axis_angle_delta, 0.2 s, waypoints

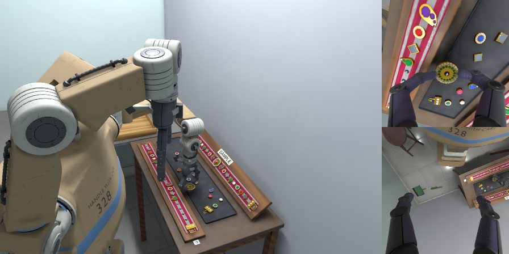R 280 -98 540, 0 0 -100, 0 100 0, 126, tips 0 -74 146, 0 74 147. L 323 376 44, 1 0 -100, 56 83 0, 40, tips 0 32 131, 0 -25 131. Base. Camera 357 -689 947, -3 87 -49, 100 4 2

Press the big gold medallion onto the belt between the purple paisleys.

right position: -0.1 0.0 0.0; rotation: -0.73 -0.68 0.05 0.1
left position: -5.4 3.4 -0.1; rotation: 0.08 0.11 -0.99 3.5; gripper: 2.5; thumb: 0.0 -0.9 -0.4; index: 0.0 1.4 -0.6
base: 0.0 0.0 0.0
